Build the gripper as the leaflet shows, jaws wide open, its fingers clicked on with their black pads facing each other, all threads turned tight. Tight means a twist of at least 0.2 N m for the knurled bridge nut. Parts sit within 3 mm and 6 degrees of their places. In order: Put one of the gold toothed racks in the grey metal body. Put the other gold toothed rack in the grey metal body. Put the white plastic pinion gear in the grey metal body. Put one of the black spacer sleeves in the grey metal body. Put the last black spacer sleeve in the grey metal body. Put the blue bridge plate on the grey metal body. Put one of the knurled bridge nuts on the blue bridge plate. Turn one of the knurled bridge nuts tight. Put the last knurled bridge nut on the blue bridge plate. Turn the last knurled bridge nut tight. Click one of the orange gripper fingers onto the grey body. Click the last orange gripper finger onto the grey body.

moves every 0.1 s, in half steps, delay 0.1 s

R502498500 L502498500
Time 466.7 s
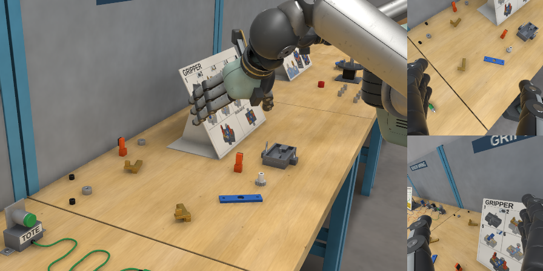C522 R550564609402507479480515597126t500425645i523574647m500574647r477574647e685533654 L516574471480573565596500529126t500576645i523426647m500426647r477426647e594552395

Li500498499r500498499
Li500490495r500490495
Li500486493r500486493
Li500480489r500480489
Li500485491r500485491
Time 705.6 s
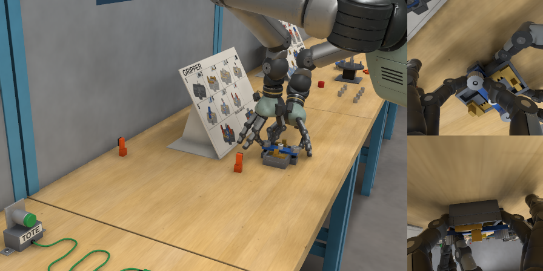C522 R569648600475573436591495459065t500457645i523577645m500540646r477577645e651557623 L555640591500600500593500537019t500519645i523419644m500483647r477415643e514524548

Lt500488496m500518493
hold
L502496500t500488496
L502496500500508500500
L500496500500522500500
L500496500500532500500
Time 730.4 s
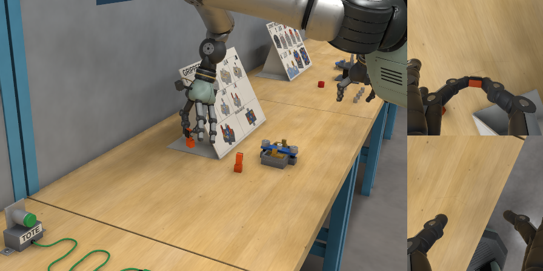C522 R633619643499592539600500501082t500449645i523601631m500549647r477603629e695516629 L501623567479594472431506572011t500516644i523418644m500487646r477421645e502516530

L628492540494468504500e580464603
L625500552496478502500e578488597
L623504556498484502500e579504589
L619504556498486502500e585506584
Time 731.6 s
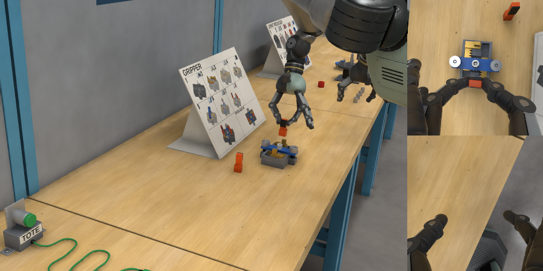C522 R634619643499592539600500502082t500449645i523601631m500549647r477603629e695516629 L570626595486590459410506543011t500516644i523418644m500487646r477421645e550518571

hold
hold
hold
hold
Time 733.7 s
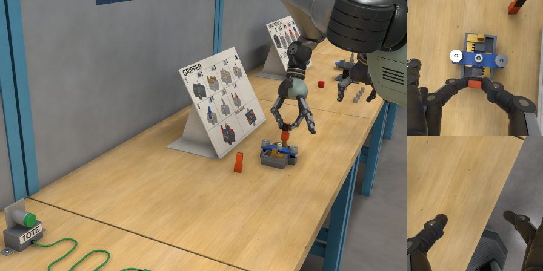C522 R634619642499592539600500502082t500449645i523601631m500549647r477603629e695516629 L570630596487590458410506542011t500515644i523418644m500487646r477421645e553521572

L497536492
L496522496
L500516496
L500520496
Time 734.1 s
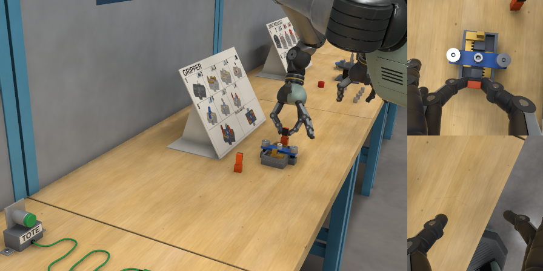C522 R633619643499592539600500502082t500449645i523601631m500549647r477603629e695516629 L570634596487589457410507542011t500515643i523418644m500486646r477421645e553524573

L500522498
hold
hold
hold
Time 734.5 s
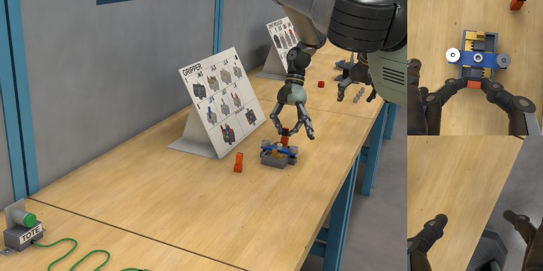C522 R634619642499592539600500502082t500449645i523601631m500549647r477603629e695517629 L570634596486589457410506542011t500514643i523418644m500486646r477421645e553525573

L502510496500500498500
L502500496
L502498498
L502496498
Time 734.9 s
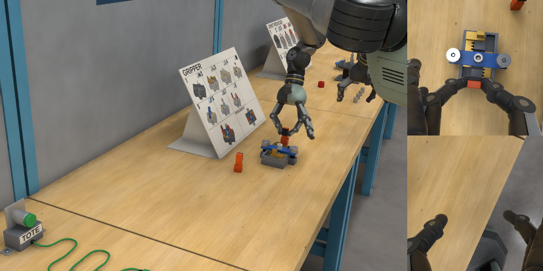C522 R634619643499592539600500502082t500449645i523601631m500549647r477603629e695517629 L570634596487589457410507542011t500515643i523418644m500486646r477421645e553524573

L502492498
L502490498
hold
hold
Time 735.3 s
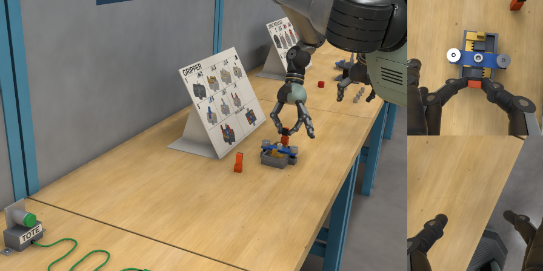C522 R633619643499592539600500501082t500449645i523601631m500549647r477603629e695516629 L570633596487589457410507542011t500515644i523418644m500486646r477421645e553524573

hold
L500500498t500488495m500519492
L500504498t500499500m500501500
L500504496t500501500m500499500
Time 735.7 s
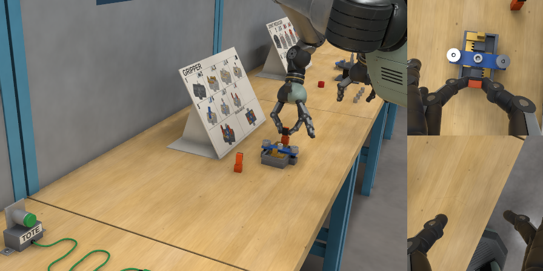C522 R634619643499592539600500501082t500449645i523601631m500549647r477603629e695516629 L570634596487590457410507542012t500516644i523418644m500486647r477421645e553524573

L498502496
Lt500501500m500501499
Lt500501500m500500499
Lt500505500i500499499m500496500r500498499
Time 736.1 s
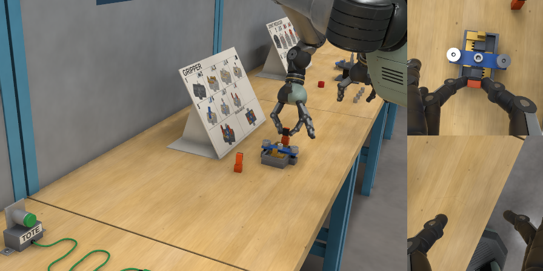C522 R634619643499592539600500502082t500449645i523601631m500549647r477603629e695516629 L570634596487590457410507542016t500517644i523418644m500484647r477421645e553524573

Lt500508500i500489493m500493500r500488493
L500490496i500488492r500483490
L500476496t500503501i500487491m500497500r500483489
L500456498i500488491r500489492
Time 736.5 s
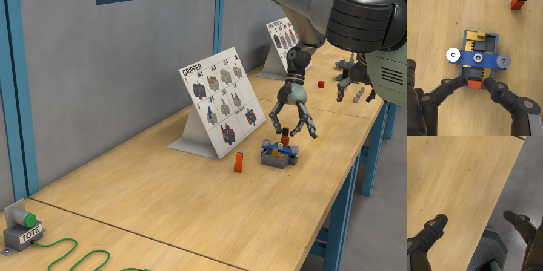C522 R634619643499592539600500502082t500449645i523601631m500549647r477603629e695516629 L570633596487590457410507542028t500524644i523409638m500478647r477408638e552522572

L495444492500504498500i500491493r500494495
L474456472504528494500i500494495r500496496e467446478
L451476453509554489500r500496496e442438462
L440492440509568487500
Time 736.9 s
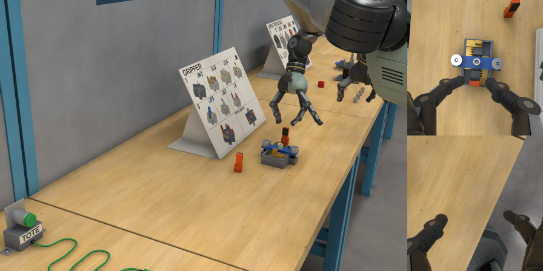C522 R634619643499592539600500502082t500449645i523601631m500549647r477603629e695516629 L567624593484591462417508555029t500524645i523399630m500477647r477401633e545511567

L436502438509572489500r500498498
L438506440508572493500e437476456
L440508440506574496500e435488454
L440508440504574500500r500498498e435502454
